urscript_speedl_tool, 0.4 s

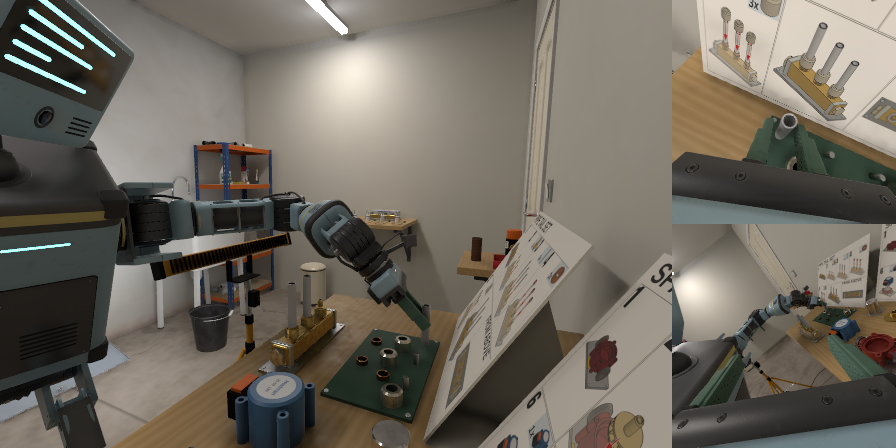R -421 48 241, 65 7 76, 68 39 -62, 110. L 171 267 630, 66 73 -15, -22 0 -98, 28. Camera 324, 0 13 99, 100 0 0

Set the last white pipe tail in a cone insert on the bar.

speedl(in_tool([0.000, 0.000, 0.000, 0.00, 0.00, 0.00]), a=5) # right
rq_move(0) # right
speedl(in_tool([-0.001, 0.002, 0.029, 0.00, 0.00, 0.00]), a=5) # left
rq_move(190) # left
